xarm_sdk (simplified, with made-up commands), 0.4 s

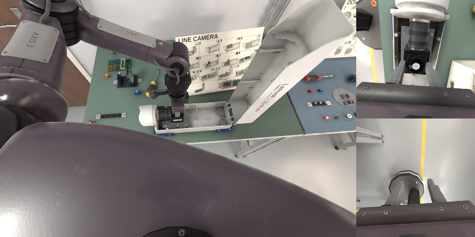R 109 -540 1054, -1 0 -100, -87 -50 0, 50. L 405 132 983, 0 1 -100, 91 42 0, 43. Base. Head 20 66. Camera 109 18 1596, 38 14 -91, 34 -94 0
right.set_servo_cartesian([108.8, -540.3, 1053.7, 179.8, 0.2, -59.9])
right.set_gripper_position(389)
left.set_servo_cartesian([405.1, 132.2, 982.9, -180.0, -0.4, 114.6])
left.set_gripper_position(330)
base.move(0.0, 0.0, 0.0)
head.move(20.0, 65.9)

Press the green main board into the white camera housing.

right.set_servo_cartesian([108.8, -540.3, 1053.6, 179.8, 0.1, -59.9])
left.set_servo_cartesian([405.2, 131.9, 1012.5, -180.0, -0.4, 114.7])
left.set_gripper_position(508)
base.move(-0.1, 0.1, 0.0)
